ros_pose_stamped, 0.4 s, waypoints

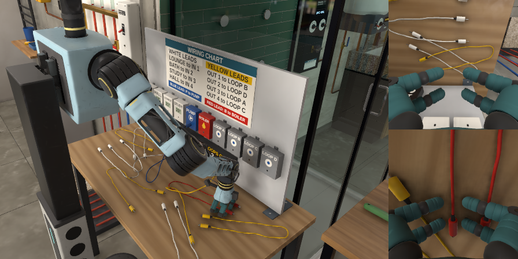R 397 -339 -8, 0 2 -100, 95 31 0, 23, tips 19 -20 109, 19 20 109, -19 20 108, -19 -20 108. L 353 338 203, 3 0 -100, 0 100 0, 24, tips 19 20 109, 19 -20 109, -19 -20 109, -19 20 109. Base. Camera -283 -987 884, 55 68 -49, 78 -63 1
right_pose: {position: {x: 0.3971, y: -0.3385, z: -0.0075}, orientation: {x: -0.588, y: -0.809, z: -0.005, w: 0.006}}
right_gripper: {position: 0.0235}
right_thumb: {thumb_x: 0.0186, thumb_y: -0.0199, thumb_z: 0.1089}
right_index: {index_x: 0.0186, index_y: 0.0198, index_z: 0.1090}
right_middle: {middle_x: -0.0186, middle_y: 0.0201, middle_z: 0.1084}
right_ring: {ring_x: -0.0186, ring_y: -0.0196, ring_z: 0.1085}
left_pose: {position: {x: 0.3525, y: 0.3375, z: 0.2029}, orientation: {x: 0.000, y: 1.000, z: -0.001, w: 0.017}}
left_gripper: {position: 0.0243}
left_thumb: {thumb_x: 0.0186, thumb_y: 0.0203, thumb_z: 0.1092}
left_index: {index_x: 0.0186, index_y: -0.0202, index_z: 0.1090}
left_middle: {middle_x: -0.0186, middle_y: -0.0201, middle_z: 0.1090}
left_ring: {ring_x: -0.0186, ring_y: 0.0201, ring_z: 0.1089}
base: {forward: 0.0000, left: 0.0000, turn_left: 0.000}

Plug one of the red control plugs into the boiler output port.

right_pose: {position: {x: 0.3966, y: -0.3382, z: -0.0095}, orientation: {x: -0.587, y: -0.809, z: -0.005, w: 0.007}}
right_gripper: {position: 0.0135}
right_thumb: {thumb_x: 0.0186, thumb_y: -0.0148, thumb_z: 0.1088}
right_index: {index_x: 0.0186, index_y: 0.0147, index_z: 0.1089}
right_middle: {middle_x: -0.0186, middle_y: 0.0158, middle_z: 0.1095}
right_ring: {ring_x: -0.0186, ring_y: -0.0157, ring_z: 0.1094}
left_pose: {position: {x: 0.3530, y: 0.3371, z: 0.2028}, orientation: {x: 0.000, y: 1.000, z: -0.002, w: 0.017}}
left_gripper: {position: 0.0244}
left_thumb: {thumb_x: 0.0186, thumb_y: 0.0209, thumb_z: 0.1093}
left_index: {index_x: 0.0186, index_y: -0.0209, index_z: 0.1091}
left_middle: {middle_x: -0.0186, middle_y: -0.0206, middle_z: 0.1091}
left_ring: {ring_x: -0.0186, ring_y: 0.0207, ring_z: 0.1090}
base: {forward: -0.0001, left: 0.0000, turn_left: 0.000}
